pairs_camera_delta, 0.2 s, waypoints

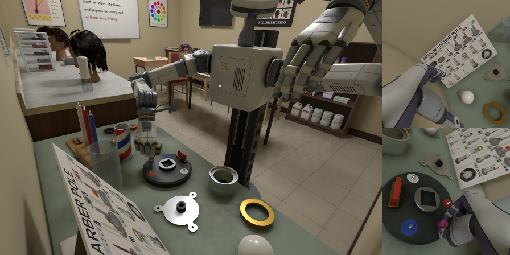R -148 113 734, -5 91 40, 16 40 -90, 5, tips 15 32 123, 16 60 125, 7 45 63, -10 42 56, -22 41 51. L 203 -74 373, -5 90 43, 80 -23 56, 96, tips 15 12 123, 21 -106 124, 4 -106 125, -13 -107 122, -28 -104 102. Base. Camera 470, 5 -90 -44

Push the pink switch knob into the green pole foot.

R: position x=+0 y=+1 z=+0 rotation rx=+0.2 ry=+0.0 rz=+0.0 grip=-5 thumb thumb_x=+0 thumb_y=+4 thumb_z=-1 index index_x=+1 index_y=-3 index_z=-1 middle middle_x=+0 middle_y=+0 middle_z=+0 ring ring_x=+0 ring_y=+0 ring_z=+0 little little_x=+1 little_y=-1 little_z=+1 | L: position x=+0 y=+1 z=+0 | base forward=+0 left=+0 turn_left=+0.0
